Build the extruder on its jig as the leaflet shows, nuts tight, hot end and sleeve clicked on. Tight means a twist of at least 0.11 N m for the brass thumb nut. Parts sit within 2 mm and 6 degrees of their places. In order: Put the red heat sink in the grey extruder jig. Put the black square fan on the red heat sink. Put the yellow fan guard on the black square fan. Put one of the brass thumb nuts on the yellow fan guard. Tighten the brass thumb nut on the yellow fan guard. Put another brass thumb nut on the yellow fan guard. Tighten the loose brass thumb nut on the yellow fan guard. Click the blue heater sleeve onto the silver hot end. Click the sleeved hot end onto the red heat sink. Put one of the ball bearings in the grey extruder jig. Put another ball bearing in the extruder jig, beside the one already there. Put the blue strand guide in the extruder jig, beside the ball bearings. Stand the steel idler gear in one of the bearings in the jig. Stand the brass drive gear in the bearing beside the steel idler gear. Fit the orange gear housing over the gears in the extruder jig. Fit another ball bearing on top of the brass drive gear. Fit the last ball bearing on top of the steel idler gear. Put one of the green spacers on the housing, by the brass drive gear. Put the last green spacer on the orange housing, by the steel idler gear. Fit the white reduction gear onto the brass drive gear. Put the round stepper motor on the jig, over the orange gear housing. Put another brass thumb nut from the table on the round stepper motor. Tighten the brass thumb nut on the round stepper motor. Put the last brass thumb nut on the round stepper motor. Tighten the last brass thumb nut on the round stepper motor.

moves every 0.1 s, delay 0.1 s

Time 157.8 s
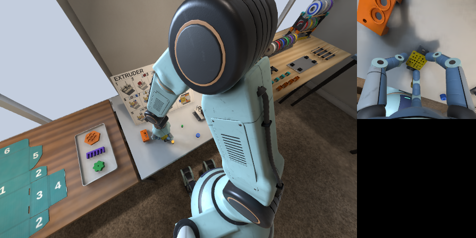C562 R481664309500600500587500550038t500475647i524514647m476514647e515524287 E483561

Rt500504497i493496497m507496497
hold
Rt500506498i491496497m509496497
hold
hold
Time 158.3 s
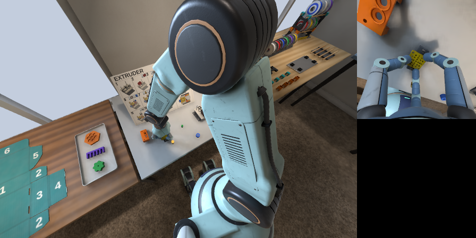C562 R481664309499600500587500550033t500480645i523511646m477512646e515524287 E483561

Rm509497497
hold
R500498500
R500486500
R504472502
R520467511
R537472520
